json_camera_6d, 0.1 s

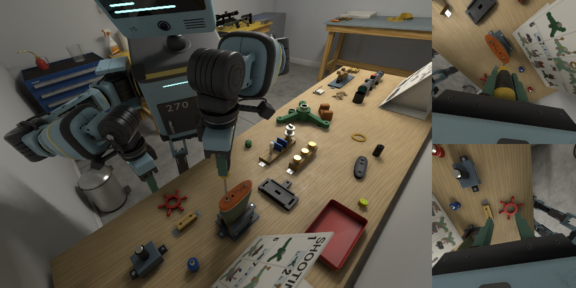R -194 113 571, 9 75 65, -66 -44 60, 46. L 18 47 441, 8 75 65, -17 66 -74, 29. Base. Camera 619, -9 -76 -65
{"right": {"position": [-0.194, 0.113, 0.571], "rotation": [-0.743, 0.487, -0.458, -0.662, -0.442, 0.605], "gripper": 0.046}, "left": {"position": [0.018, 0.047, 0.441], "rotation": [0.981, 0.052, -0.186, -0.174, 0.655, -0.735], "gripper": 0.029}, "base": [0.000, 0.000, 0.000]}

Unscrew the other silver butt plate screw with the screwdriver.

{"right": {"position": [-0.194, 0.113, 0.571], "rotation": [-0.743, 0.487, -0.458, -0.662, -0.442, 0.605], "gripper": 0.046}, "left": {"position": [0.019, 0.048, 0.442], "rotation": [0.942, -0.274, 0.193, 0.324, 0.600, -0.732], "gripper": 0.000}, "base": [0.000, 0.000, 0.000]}
